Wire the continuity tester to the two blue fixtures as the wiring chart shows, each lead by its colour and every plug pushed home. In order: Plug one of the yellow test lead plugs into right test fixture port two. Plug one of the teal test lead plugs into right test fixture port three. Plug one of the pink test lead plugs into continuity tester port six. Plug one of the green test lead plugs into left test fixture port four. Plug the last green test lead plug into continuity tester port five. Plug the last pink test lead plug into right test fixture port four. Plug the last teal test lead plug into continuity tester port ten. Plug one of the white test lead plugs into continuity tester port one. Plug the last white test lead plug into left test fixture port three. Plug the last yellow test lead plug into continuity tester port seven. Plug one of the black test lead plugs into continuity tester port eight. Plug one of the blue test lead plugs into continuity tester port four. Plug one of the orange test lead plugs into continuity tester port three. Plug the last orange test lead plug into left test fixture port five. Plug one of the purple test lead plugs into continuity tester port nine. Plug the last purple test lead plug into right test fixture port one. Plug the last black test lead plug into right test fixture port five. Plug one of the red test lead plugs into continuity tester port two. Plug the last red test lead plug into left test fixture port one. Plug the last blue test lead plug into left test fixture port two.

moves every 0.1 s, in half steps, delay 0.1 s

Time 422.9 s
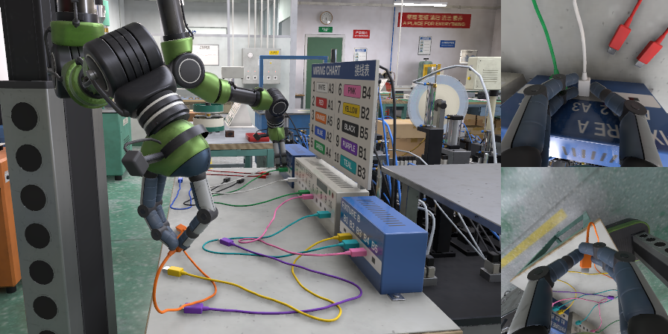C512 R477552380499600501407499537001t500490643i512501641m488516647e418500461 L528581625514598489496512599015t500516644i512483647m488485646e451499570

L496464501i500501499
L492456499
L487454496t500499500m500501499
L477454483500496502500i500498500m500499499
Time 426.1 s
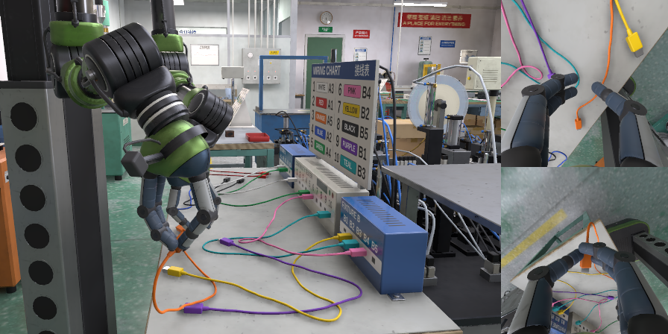C512 R477553380499600501407499537001t500490643i512501641m488516647e418500461 L472578462514599498416511448020t500519645i512482646m488482646e445499548

L472506399493406525500
L474514415495424519500
L481522434497444510500
L488518459499466504500
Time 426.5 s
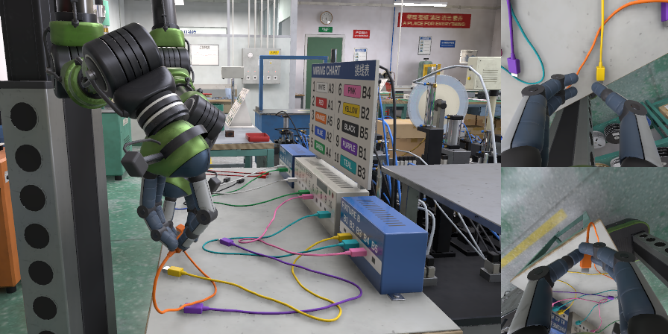C512 R477553380499600501407499537001t500490643i512501641m488516647e418500461 L468579445501600501452502412020t500519645i512482646m488482646e447496537

hold
hold
hold
Ri500497499 L498500500
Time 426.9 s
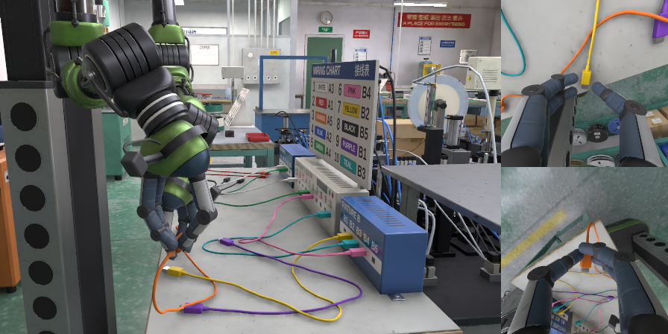C512 R477552380499600501407499537001t500490643i512501641m488516647e418500461 L466581440499600501465501406020t500519645i512482646m488482646e448495533

hold
hold
L496516501498504498500t500503500i500496500m500496500
L494534499498508498500
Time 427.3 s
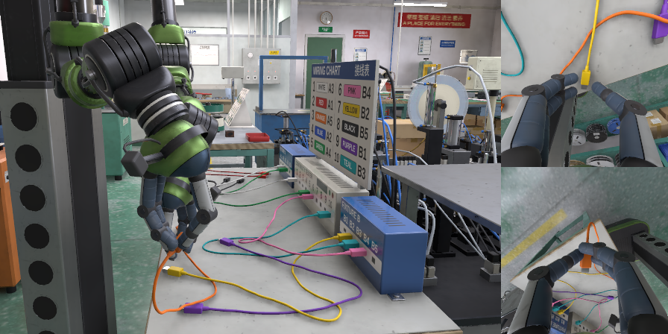C512 R477552380499600501407499537001t500490643i512501642m488516647e418500461 L466582440499600501465500406020t500519645i512482646m488482646e448495533

L494546501t500503500
L496546501
L498540502
L498530502
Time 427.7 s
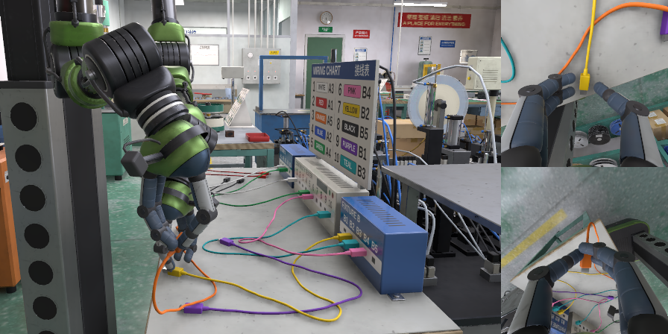C512 R477552380499600501407499537001t500490643i512501642m488516647e418500461 L466588440500600500462500407026t500522645i512479646m488479646e449494530

hold
hold
L498502502
hold
